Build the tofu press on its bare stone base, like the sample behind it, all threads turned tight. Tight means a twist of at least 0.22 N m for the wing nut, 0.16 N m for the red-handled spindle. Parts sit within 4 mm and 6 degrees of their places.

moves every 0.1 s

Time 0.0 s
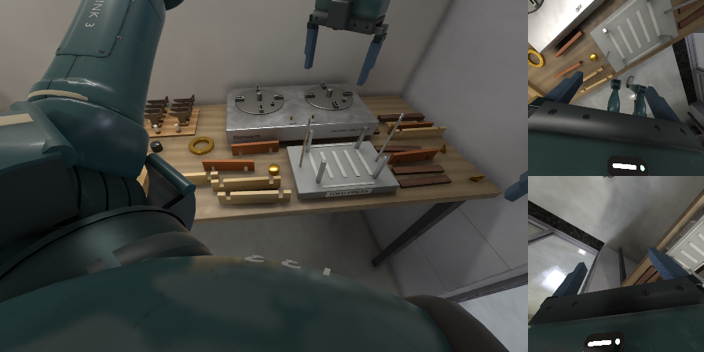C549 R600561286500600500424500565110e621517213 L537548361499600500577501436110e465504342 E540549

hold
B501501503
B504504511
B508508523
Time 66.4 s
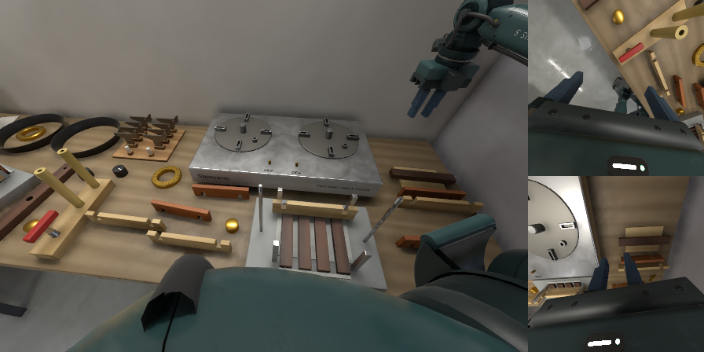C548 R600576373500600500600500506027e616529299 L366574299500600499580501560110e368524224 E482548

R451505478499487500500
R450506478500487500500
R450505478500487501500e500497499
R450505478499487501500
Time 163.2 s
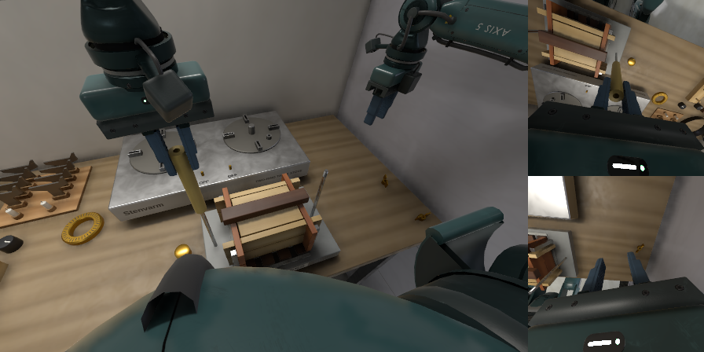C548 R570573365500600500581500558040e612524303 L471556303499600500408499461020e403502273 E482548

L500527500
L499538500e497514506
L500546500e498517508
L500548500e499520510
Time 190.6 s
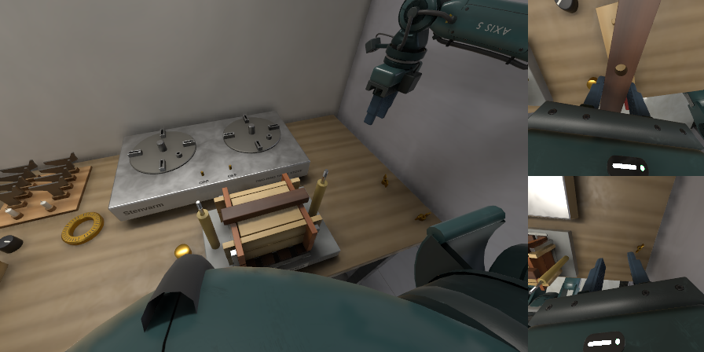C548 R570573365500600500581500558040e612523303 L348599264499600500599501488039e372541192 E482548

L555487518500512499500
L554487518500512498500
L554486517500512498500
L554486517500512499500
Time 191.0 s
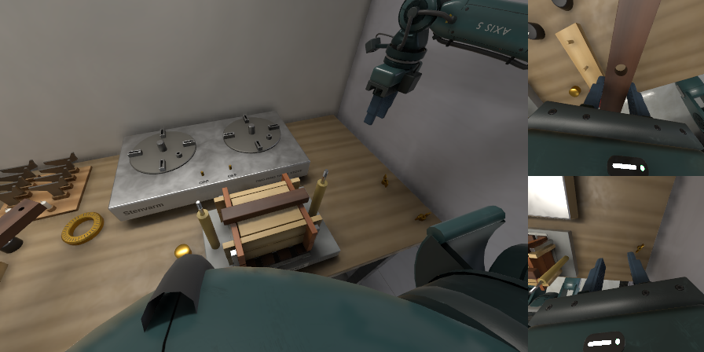C548 R570573365500600500581500558040e612523303 L371593271500600500596500471039e371540195 E482548

L555487517500512499500
L554487518500512499500
L554486518500511499500
L554486517500511499500e495486535
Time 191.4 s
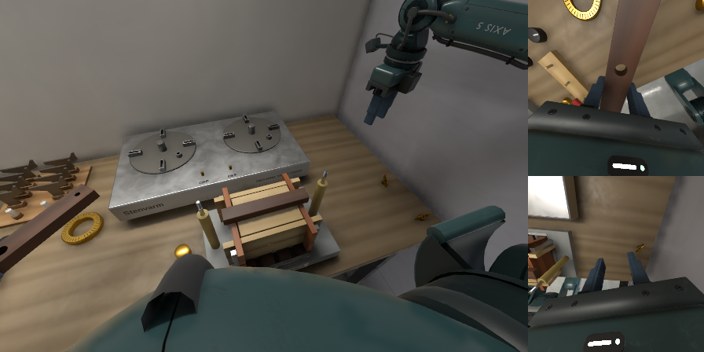C548 R570573365500600501581500558040e612523303 L394588278500600500590500456039e368537205 E482548

L553486517500512499500e497481540
L553485517500512499500
L553485517500512499500
L553485517500512499500
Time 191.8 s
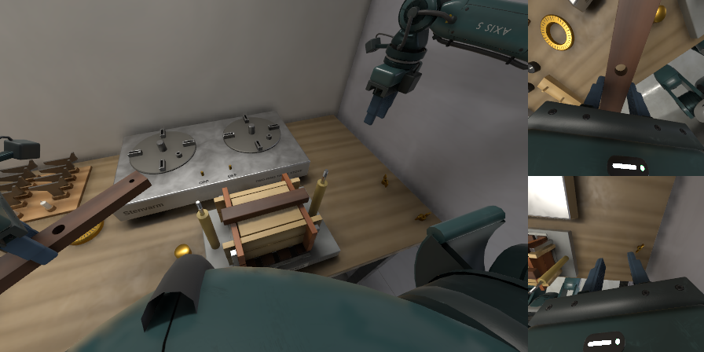C548 R570573365500600500581500558040e612523302 L416581285500600500580500440039e368529224 E482548

L553486517500511499500
L554486518500511499500e517478554
L554486518500512499500e522478553
L552485518501512500500e527478550
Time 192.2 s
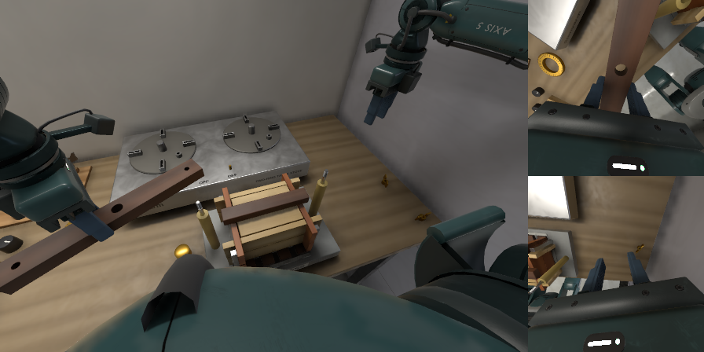C548 R570573365500600501581500558040e612523303 L438576292500600499569500427039e375520247 E482548

L553485517501511499500
L553485517500511499500
L553486517500512499500
L552486517501512499500
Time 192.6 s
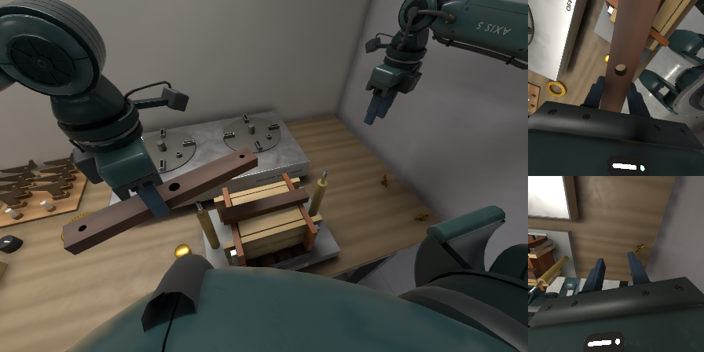C548 R570573365500600501581500558040e612523302 L461570299500600499555499417039e390513267 E482548

L553485517501512499500e544487534
L553485517500511500500e547487531
L552486517500511500500e548490527
L548491516501511499500e544496523
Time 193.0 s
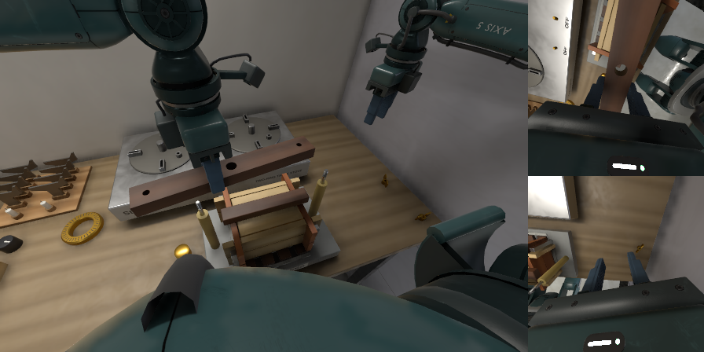C548 R570573365500600501581500558040e612523303 L483564306499600499541499409039e409508281 E482548

L543498514501510499500e539500518
L530512510501507499500
L517524506500505500500
L507525503500503500500
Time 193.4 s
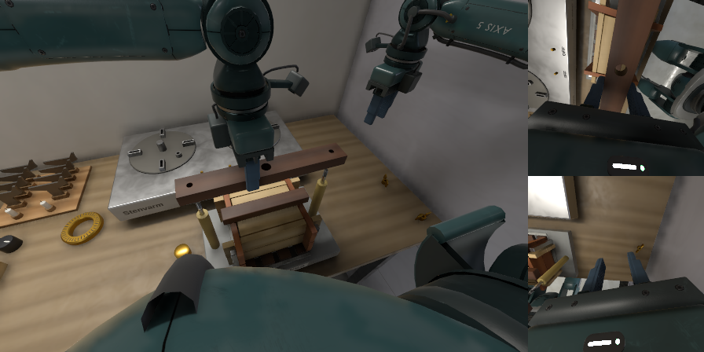C548 R570573365500600500581500558040e612523302 L495570310500600499531499405039e422510288 E482548

L502518501
L500509500
L499504500
hold
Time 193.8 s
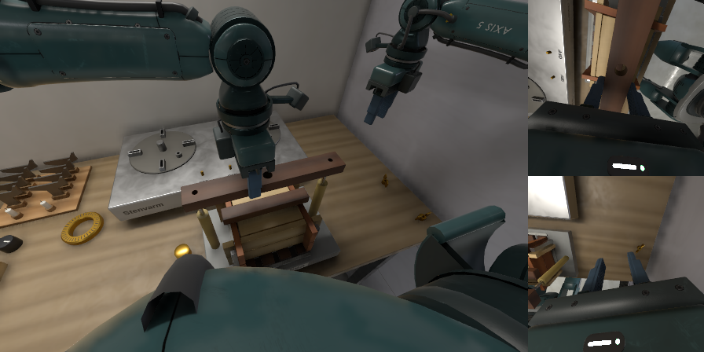C548 R570573365500600501581500558040e612523303 L495574310500600500531500405039e423513289 E482548

hold
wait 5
L500500500500500499500
L499501500500501499500
L499502499
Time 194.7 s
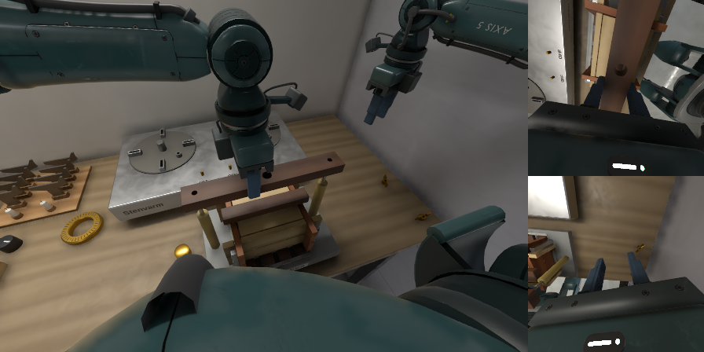C548 R570573365500600500581500558040e612523303 L494574310501600500530499405039e422514289 E482548

L500503499
L501504500
L500504500
hold
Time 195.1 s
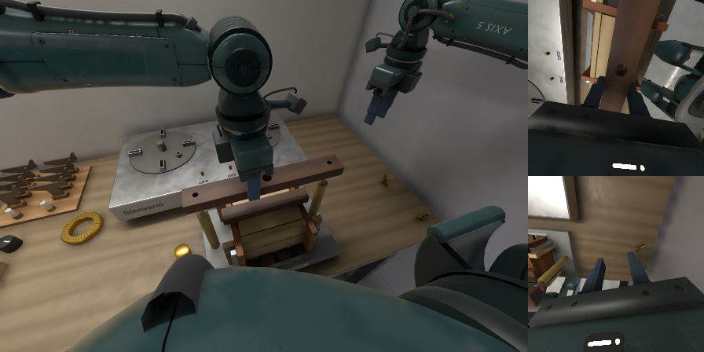C548 R570573365500600500581500558040e612523302 L494576310501600499530499405039e422514289 E482548

hold
hold
L501503500
L501507500
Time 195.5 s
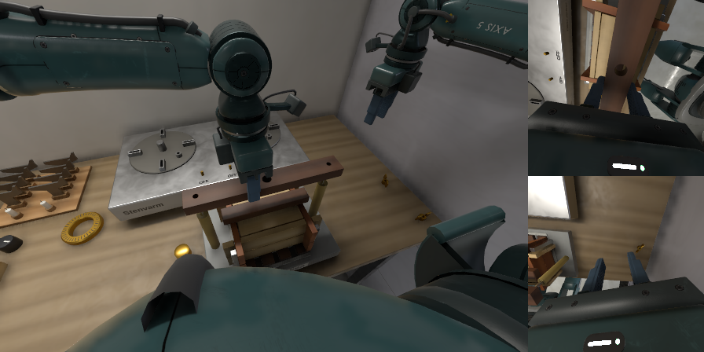C548 R570573365500600500581500558040e612523303 L495577310501600499530499405039e422515289 E482548

L501509500
L501507501
L500504501
L499502501
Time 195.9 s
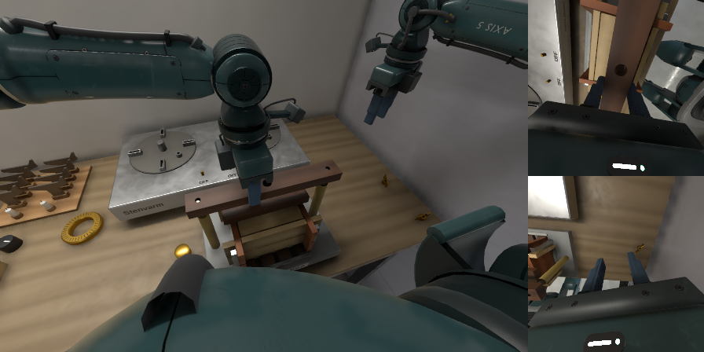C548 R570573365500600501581500558040e612523303 L495580310500600499530499405039e422516290 E482548

L498501500
L498500499
L500500498
L502500498
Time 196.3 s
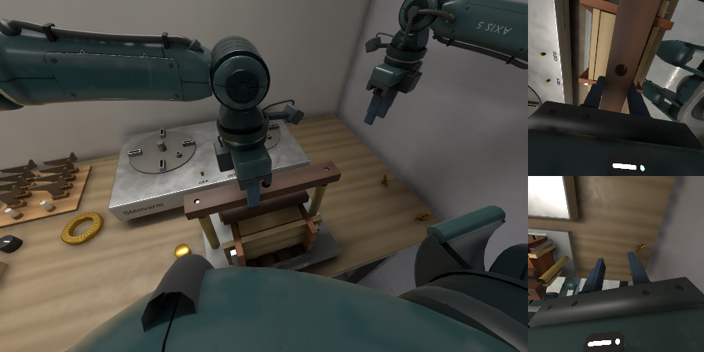C548 R570573365500600500581500558040e612523302 L494580310501600500530499405039e422517290 E482548

L502501499
L501501501
Le500499500
hold
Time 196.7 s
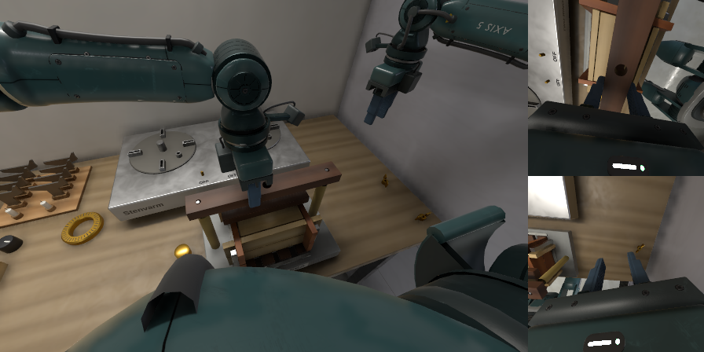C548 R570573365500600501581500558040e612523303 L495581310501600499530499405039e422517290 E482548

hold
hold
L500504500
L500509500
L500512500
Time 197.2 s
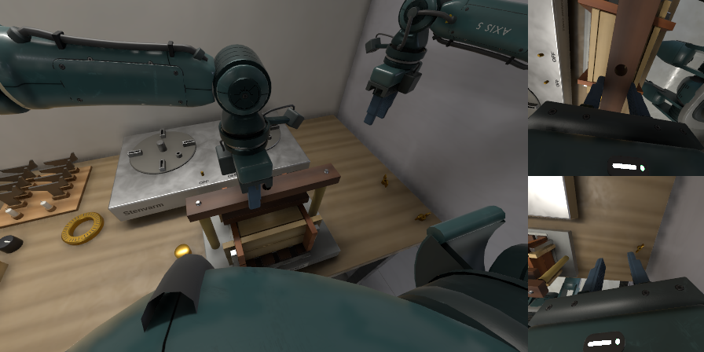C548 R570573365500600500581500558040e612523303 L494583310501600499530499405039e422518290 E482548

L500510500
L500506500
hold
hold
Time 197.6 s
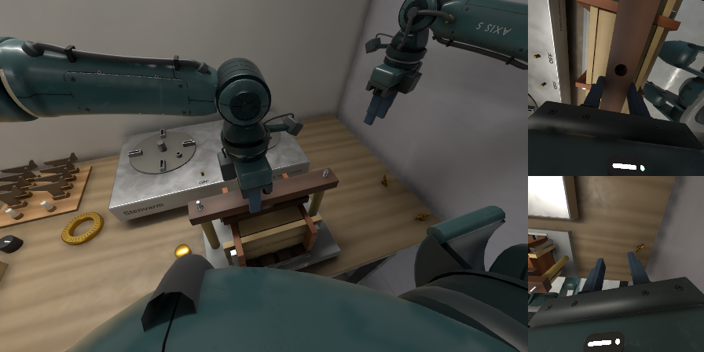C548 R570573365500600501581500558040e612523303 L495585310501600500530499405039e422519291 E482548

L500501500500500500511
hold
hold
hold
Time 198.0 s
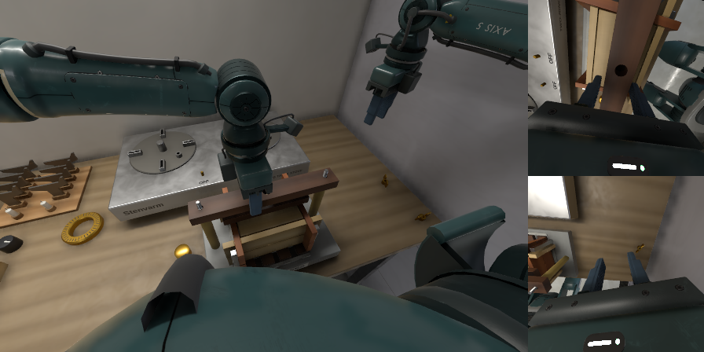C548 R570573365500600500581500558040e612523303 L495586310501600500530500405050e422519291 E482548

R500500500500500500521
R503502499499498499500 L499494500
R508506498498496499500 L499486500
R516511497497492498500 L498473500500499500500e498483494
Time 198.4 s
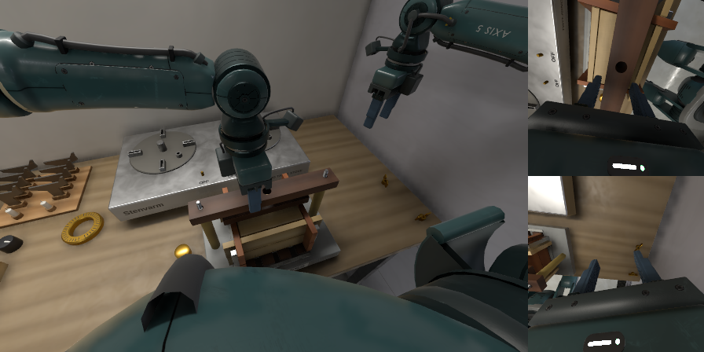C548 R572575365501600499579500562061e613524302 L494582310501600500530499405050e422518290 E482548

R523516495496488496500 L495462499500496500500
R528520494495485494500 L484459498500492500500
R531522494494483494500 L471463497500488500500
R531523495494483493500 L457477496500485500500
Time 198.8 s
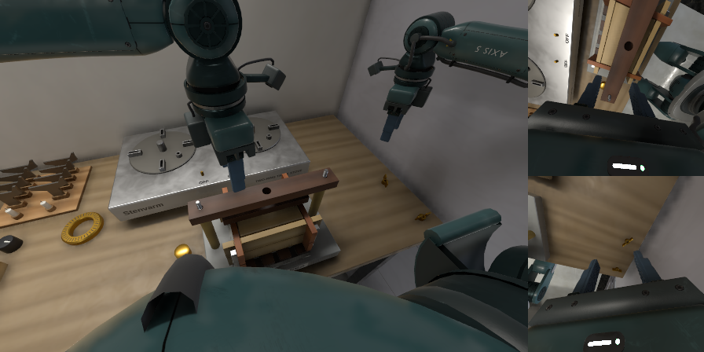C548 R584583362510599492563500578061e615527301 L485566309501600500543500410050e416510285 E482548

R530525494495483493500 L448491495500484500500e457496475
R527528495495483493500 L444500495499484500500e455501472
R525530496496482492500 L444504495499484500500e457504469
R521532498497482492500 L444506495500484500500
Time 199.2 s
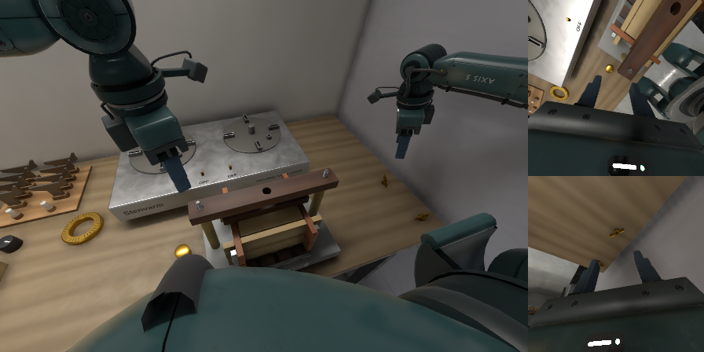C548 R596596361524597490541499591061e616530299 L462566307501600500563499422050e397509273 E482548

R516534498497483492500 L444506495500484501500
R511536499498488493500e498512505 L444505494500484501500
R506536500499492496500e497513506 L444505495499484501500
R503528500500496498500 L444505495499484500500
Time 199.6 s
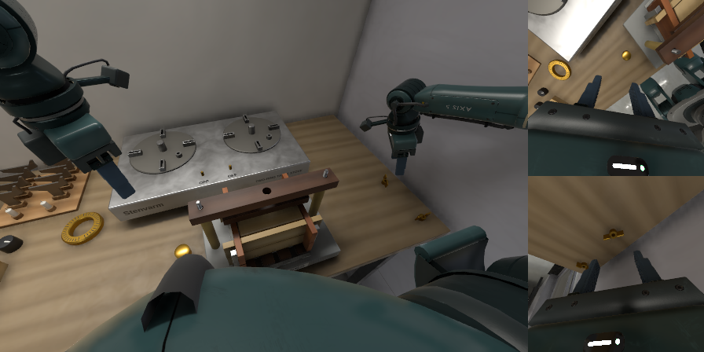C548 R600611360533594492525500597061e615535301 L438568305501600500580499440050e382514258 E482548

R501518500 L444505495500484500500
R500509500 L444505494500484501500e480511463
R500504500 L444505494500484501500e484509464
L444505495500484501500
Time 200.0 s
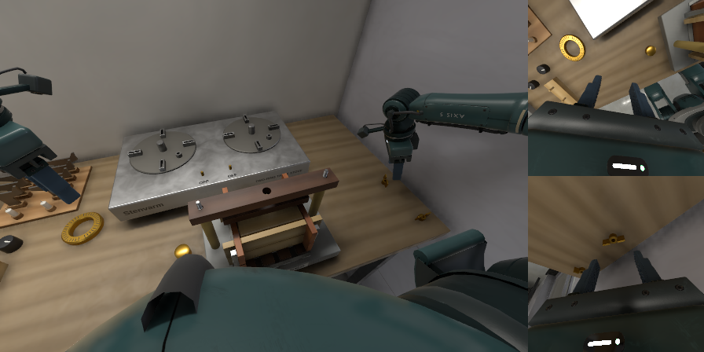C548 R600615360533594492525499597061e615536302 L414570303501600500592500460050e373519242 E482548

L445505495500484500500
L444505495500484500500
L444505495500484501500
L444505495499484501500
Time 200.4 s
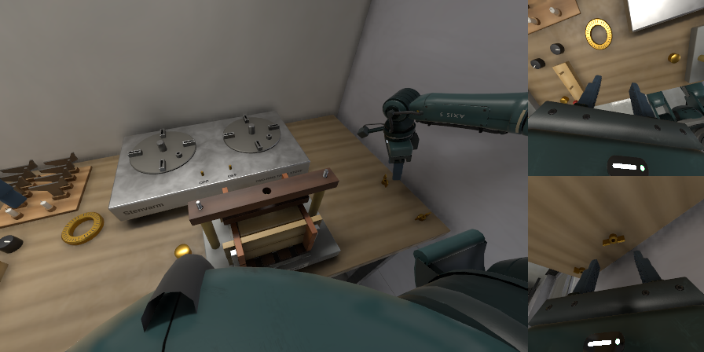C548 R600615360533594492525499597061e615536302 L390572301500600500599500483050e369525230 E482548

L445505495499485501500e497506483
L450505495500486500500e498504487
L456504496500487501500e499503491
L468503497500491501500e499503495
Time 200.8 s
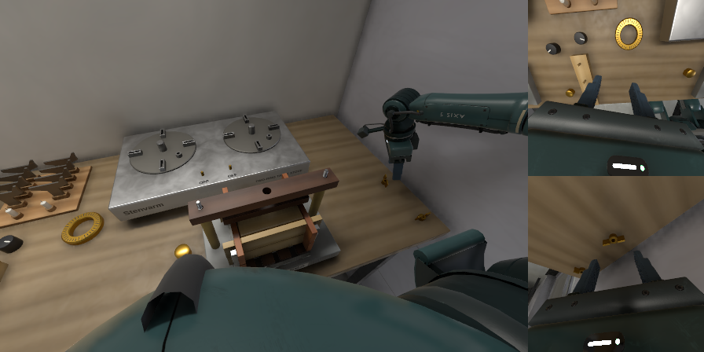C548 R600614360533594492525499597061e615536302 L370574299500600500600500503050e368527224 E482548

L480501499500494501500e500500498
L491501499
L498500500
hold
hold
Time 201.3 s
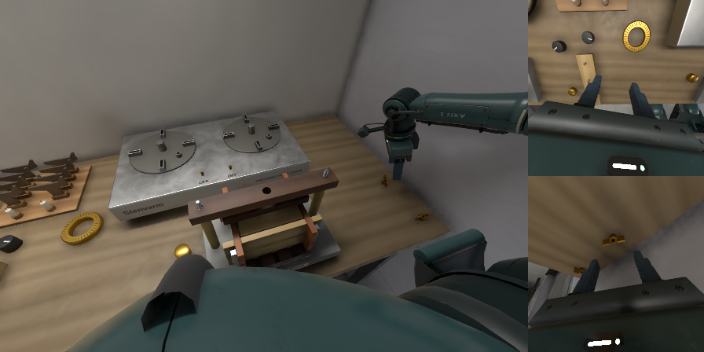C548 R600614360533594492525499597061e615536302 L366574298500600500600500507050e368527224 E482548

R499506500
R499513500
R499523499499500500500
R500529500
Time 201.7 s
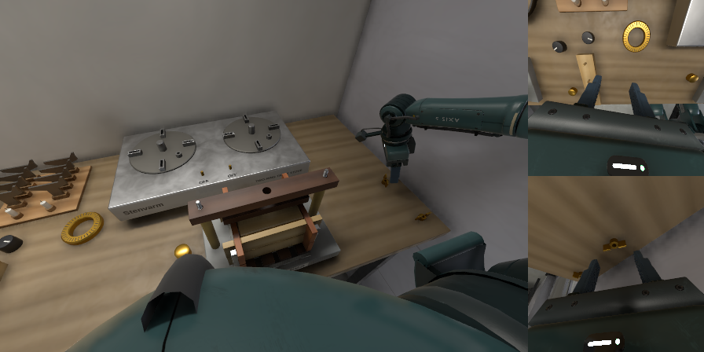C548 R599620360533594492525500597061e613537304 L366574299500600500600500507050e368527224 E482548

R500525500
R500517500
R500508500
R500502500
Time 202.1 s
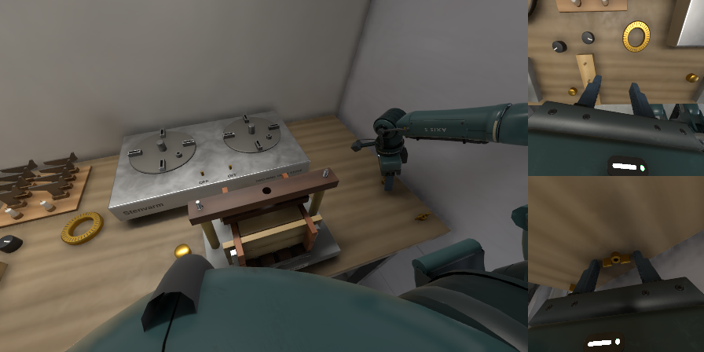C548 R599628360533594492525500597061e611539306 L366574299500600500600500507050e368527224 E482548

hold
R500500500500500501460
R500500500500500500460
R500500500500500500460
